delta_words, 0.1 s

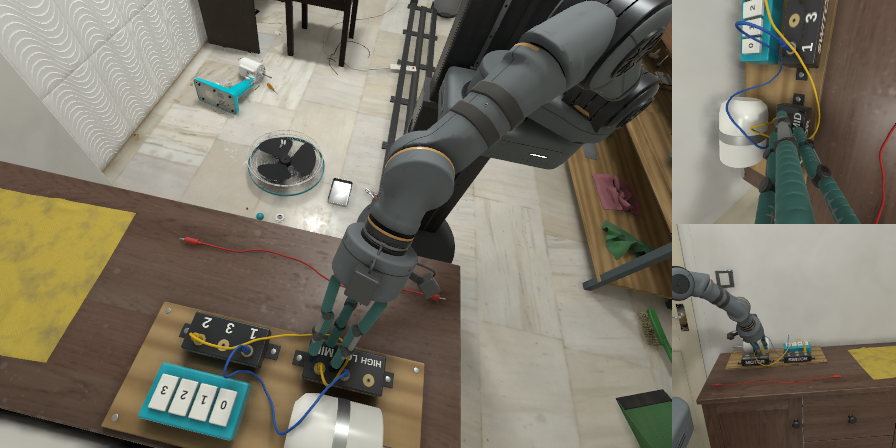R 35 508 83, -29 80 -53, -61 27 75, 29. Camera 594, 8 85 51, 100 -9 0

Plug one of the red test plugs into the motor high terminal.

R right 16 up 24 away 23 tipaway 4 cw 3 tipright 3
